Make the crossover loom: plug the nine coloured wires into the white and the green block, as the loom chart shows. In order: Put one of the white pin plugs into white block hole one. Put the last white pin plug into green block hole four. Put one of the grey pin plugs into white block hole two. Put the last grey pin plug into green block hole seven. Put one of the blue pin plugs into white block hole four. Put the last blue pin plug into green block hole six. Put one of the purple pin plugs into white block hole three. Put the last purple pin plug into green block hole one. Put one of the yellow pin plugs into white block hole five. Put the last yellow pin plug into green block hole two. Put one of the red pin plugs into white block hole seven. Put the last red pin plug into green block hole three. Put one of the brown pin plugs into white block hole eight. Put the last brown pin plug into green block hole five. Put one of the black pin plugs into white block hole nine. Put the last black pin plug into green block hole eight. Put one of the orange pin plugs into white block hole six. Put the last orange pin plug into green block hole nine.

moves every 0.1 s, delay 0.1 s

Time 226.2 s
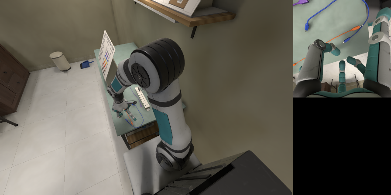C551 R457676352500600500422500438026t500479633i609464633m512517633r488517633l388463629e504538304 E475551

R501518500i504499496
R501508500i504499496
hold
R501499499
hold
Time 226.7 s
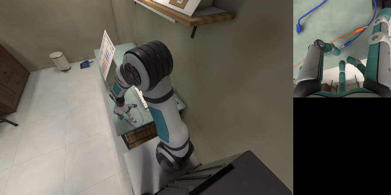C551 R457681352500600500422500438026t500479633i609465633m512517633r488517633l387463629e502539306 E475551

hold
R502501499m500499500r500499500
R507509492t500501500
R511518486500499500500t500503498i502499498m499498498r501498498l503501503
R511523486500498500500t500501500i504498496m499499500r501499500l500500499
R508524489t500501500m499499500r501499500l500500499
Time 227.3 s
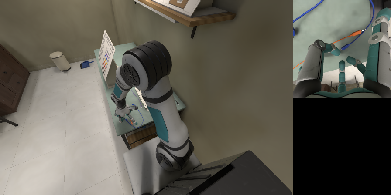C551 R459687348500600500422500437023t500481632i608465633m512516632r488516632l388464630e499541308 E475551

R505519494t500502499i502500498m499498499r501498499l502501501
R502513498t500501500i504499497m500499500r500499500l498499498
R501506500l498499498
Rm500501501l498499498
Rr500501501l497499497
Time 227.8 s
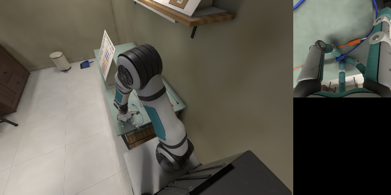C551 R461695346500600500423500437020t500482632i610464631m511514632r489514632l391464633e496543311 E475551

Rt500501501m499500501r501500501l495499495
Rt500504501m497497501r503497501l496499496
hold
Rt500505500m497496500r503496500
Rt500505500m497496500r503496500
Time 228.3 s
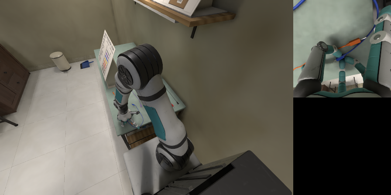C551 R461695346500600500423500437012t500486633i611464631m508511633r492512633l391465633e496543311 E475551

Rt500505500m497496500r503496500
Rt500501500m500499500r500499500
R502501499t500503498i500500499m498498498r502497498l497499498
Rt500504497i497501502m498497497l501500500
Ri496501503m498497498l502501502
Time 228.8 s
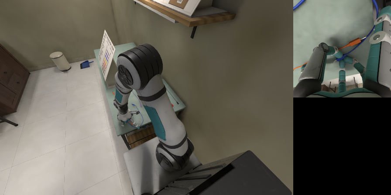C551 R461695346500600500423500437008t500489633i608465633m507510633r493510633l391465632e496543311 E475551

Ri497501502l506502505
Ri499500501l506502505
Rl504501503
hold
Rl504501503
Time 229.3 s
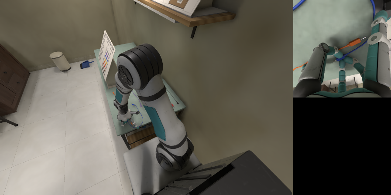C551 R461695346500600501423500437008t500489633i606466636m507510633r493510633l393466635e496543311 E475551

hold
hold
hold
hold
hold
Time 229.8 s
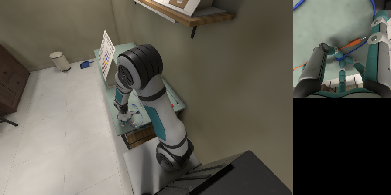C551 R461695346499600501423500437008t500489633i606466636m507510633r493510633l394466635e496543311 E475551

R502489499
R502476500i498501501r502496498l505501504
R502467502500504500500i498501502l504501503
R504463504500508500500i498501502
R506458507500513500500i496501503l501500500
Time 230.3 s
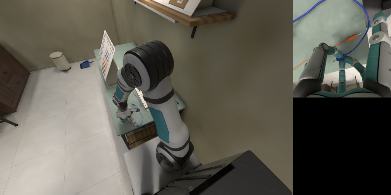C551 R462682347500600501419500441008t500489633i604466637m507510633r493510633l399467639e505537303 E475551

R507455509499517500500i498501501l501500500
R508453511499519500500l502501501
R508453511500519500500l504502503
R508453511500519500500l505502503
R508453511500519500500
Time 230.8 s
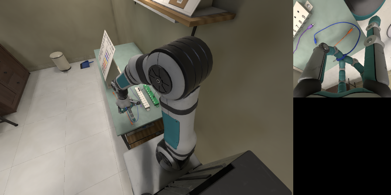C551 R465656353499600501404499473008t500489633i597469642m507510633r493510633l403469641e518531291 E475551

R508453511500519500500
R508453511499519499500l502501501
R508454511499519499500
R509454511500519500500
R509453511500519500500
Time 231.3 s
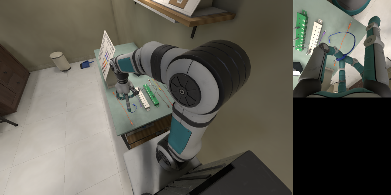C551 R469630359499600500401499510008t500489633i597469642m507510633r493510633l406470643e526530283 E475551

R508453511500520500500
R508454511500520500500
R508456513499520500500
R506466523499522500500
R503480532500523500500
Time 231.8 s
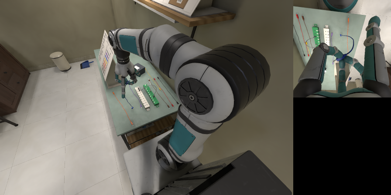C551 R473606367499600500413499549008t500489633i597469642m507510633r493510633l406470643e527530282 E475551

R500499537500521500500
R498513538500519500500
R497519537500517500500
R496520536501514500500
R494521535501511500500
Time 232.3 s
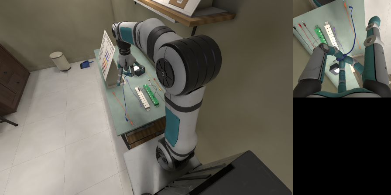C551 R471612388500600500435500576008t500489633i597469642m507510633r493510633l406470643e518533299 E475551

R493521533501509500500
R492523532501506500500
R491524531501504500500
R490525529
R489527526
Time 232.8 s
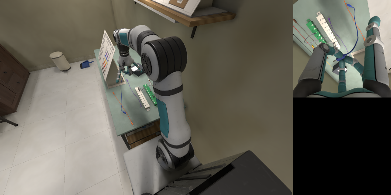C551 R465625406500600500444500583008t500489633i597469642m507510633r493510633l406470643e510541317 E475551

R490531513
R493535497
R497534479
R501532467
R503531463500500501500
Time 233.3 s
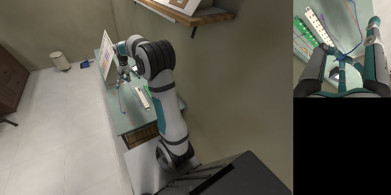C551 R462644402500600501444500583008t500489633i597469642m507510633r493510633l406470643e508543318 E475551

R504531464
R508531466499500501500
R513530467498500502500
R518527470498500503500
R523525474498500504500
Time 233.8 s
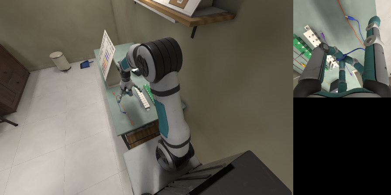C551 R467662383497600498444500583008t500489633i597469642m507510633r493510633l407470643e510539313 E475551

R527523478497500505500
R530523480496500505500
R531522482496500505500
R531522482496500505500
R528524484497500505500
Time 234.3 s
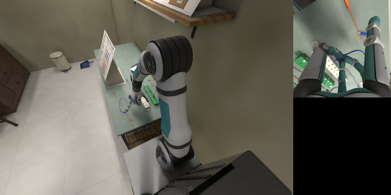C551 R482675372488599492444500583008t500489633i597469642m507510633r493510633l407470643e516538313 E475551

R523526487498500504500
R513524492
R505519497499500500500
R501511499
hold
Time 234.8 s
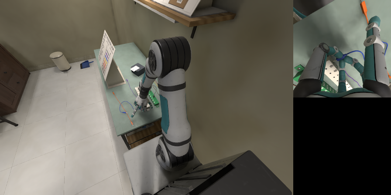C551 R488687368484598489444500583007t500489633i597469642m507510633r493510633l407470643e516542320 E475551

hold
hold
hold
R502505501
R503510503t500503498i506498496r502497498l498499499
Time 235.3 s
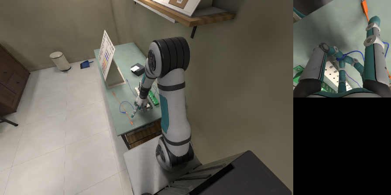C551 R488688369484598489444500583007t500489633i597469642m507510633r493510633l407470643e516542321 E475551

R504508503i507497495l497499498
R505505502i507497495l495499497
R506503503501499501500i505498496r502498498l493499496
R506501503502499499500t500502499i504499497m499498499l493499496
R505497501504500495500r501498498
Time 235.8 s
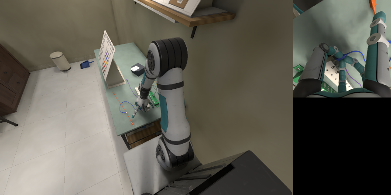C551 R490690370488599492443500582008t500489633i604466637m507510633r494510633l401467639e515543322 E475551

R505493501506500492500i503499497l496499498
R505492501507500491500r500497498l497499498
R505493502507500491500i502499498
R505495503507500491500l498500498
R506496502507500490500l499500499
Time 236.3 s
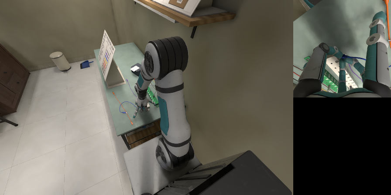C551 R493687372505600504443499582007t500489633i604466637m507510633r493509633l396466637e513540316 E475551

R506496502507500490500
R506497503507500490500
R506498503506500491500
R506499502505501492500
R504499501
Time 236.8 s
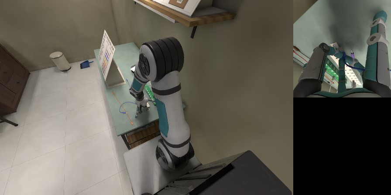C551 R497685374523596516444500583006t500489633i605466636m507510633r493508632l396466636e510541315 E475551

R502499500501500499500
Ri504499497l499500499
hold
R500499499t500502498m498498498r502499499
R498494498t500505496i501500499m496495496r503497497l501500501
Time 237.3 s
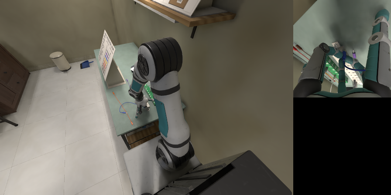C551 R497685374524596516444500583006t500489633i608465634m507510633r493508632l395466635e509541315 E475551

R496485497t500508494i498501502m495493494r505495496l504501503
R494472499499501502500t500509493i496501504m494492493r505495495l506502504
R493460503496502505500i495501503l506502504
R490451508494503509500t500509493i496501503m494491493r503497497l507502504
R487446511493504511500i497501502l507502504
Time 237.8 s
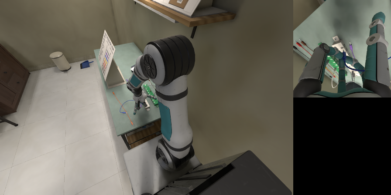C551 R492668375517598511446499584003t500490632i600467640m506511633r496505630l402468640e516535304 E475551

R486445512493507512500l506502504
R486449514493512512500l505502503
R491464517496525509500l505502502
R497480520498537505500
R501491521499543503500
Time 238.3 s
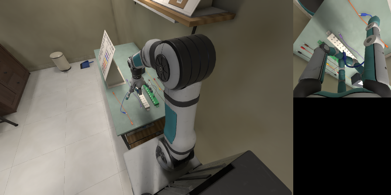C551 R485646384500600500482500598003t500491632i597468642m506511634r495505630l411471645e520533302 E475551

R502495521500545501500
R503497520500545500500
R503498521500545500500
R503505521500544501500
R504515521501542501500
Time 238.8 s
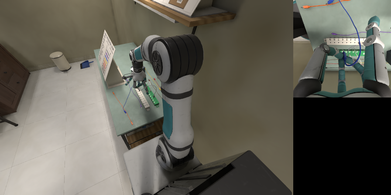C551 R486646395499600500563501578003t500491632i597468642m506511634r495505630l411471645e518537310 E475551

R506533521501534501500
R507549519501525502500
R506554517501519502500
R506549513502515501500
R504536508502509501500
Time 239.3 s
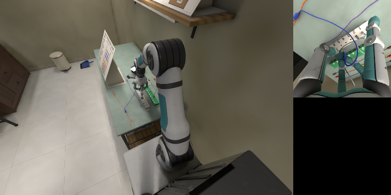C551 R489670406498600501592502539003t500491632i597468642m506511634r495505630l411471645e515547327 E475551

R503522504501505501500
R502510501
R501503500t500506496i503499498m496492495r502499499l500500501
hold
Rt500506495m496492494
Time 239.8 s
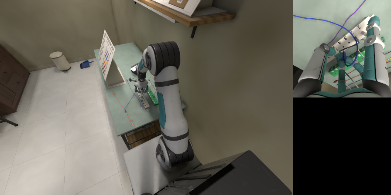C551 R489677407497600502594502535003t500491633i597468642m506511634r495505630l410471645e514549330 E475551

hold
hold
hold
hold
hold
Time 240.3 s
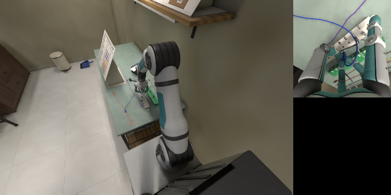C551 R489677407497600502594502535003t500491632i598468641m506511634r495505630l411471645e514549330 E475551

hold
hold
hold
R502502500
R504504501
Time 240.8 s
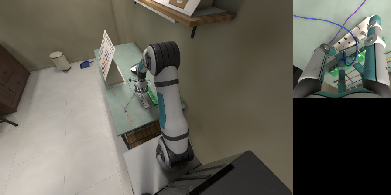C551 R490677407497600502594502535003t500491632i598468641m506511634r495505630l411471645e514549331 E475551

R501506500
R497507498
hold
hold
R501499500
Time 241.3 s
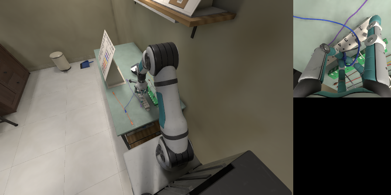C551 R489680407497600502594502535003t500491632i598468641m506511634r495505630l411471645e514551332 E475551

hold
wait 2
R500501499501500496500
R500502499501500492500
R500501499501500494500
hold
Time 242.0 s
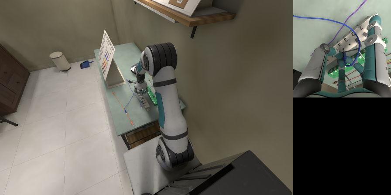C551 R489680407504600503594495535003t500491632i598468641m506511634r495505630l411471645e511551332 E475551

R501500499500500499500
hold
hold
R501499499
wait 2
R500501499
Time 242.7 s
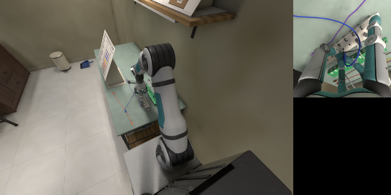C551 R489681407505600503594494535003t500491632i598468641m506511634r495505630l411471645e511551332 E475551

R499503499
R501504499
R503503499
R503503499
R501503499
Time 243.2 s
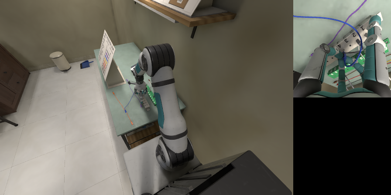C551 R489683407505600503594494535003t500491632i598468641m506511634r495505630l411471645e511552333 E475551

R500504499
R501506499t500507494m495491493r503498497
R501505500t500508494m495490493r504497497
Rt500509494m495489492
hold
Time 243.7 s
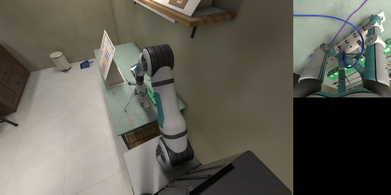C551 R489685407505600503593494535003t500491632i598468641m505512634r495504630l411471645e510553334 E475551

hold
R501502499
R501504499
hold
hold
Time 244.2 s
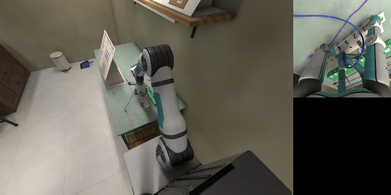C551 R489685407505600504593494535002t500492632i598468641m505512634r495504630l411471645e510553334 E475551

hold
Rt500507494i503499498m496490492r503498497l498499499
Rt500501498i508498494m499494496r500502500l489496493
Rt500494500i513496490m503500498r496508502l487495492
Rt500491501m505502499r495509503l480493486
Rt500492502m506502500r496508503
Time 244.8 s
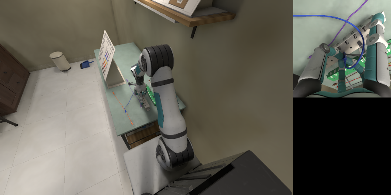C551 R489686407505600503593494535007t500488631i606466636m506512632r493508631l400467639e510554334 E475551

Ri506498494r498504501l491497492
Rt500499500i504499496
Rm500500501l498500498
R501495500500500501500i502499498
R500488502499500503500m499500500
